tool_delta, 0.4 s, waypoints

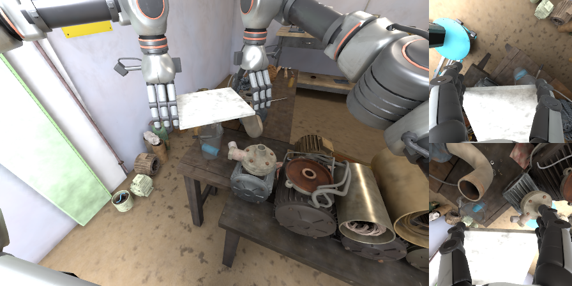R 106 239 502, 1 100 -1, 46 -1 -89, 126, tips 0 -75 145, 23 74 147, 0 74 147, -23 74 147. L -135 240 418, 0 100 -1, -19 1 98, 126, tips 0 75 145, 23 -74 147, 0 -74 147, -23 -75 146. Base. Camera 594, 0 66 75, 100 0 0

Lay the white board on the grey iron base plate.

R531510495500500466500t500497498i500500500m500500500 L438431494500499468500t500503498r500501501 B500500500
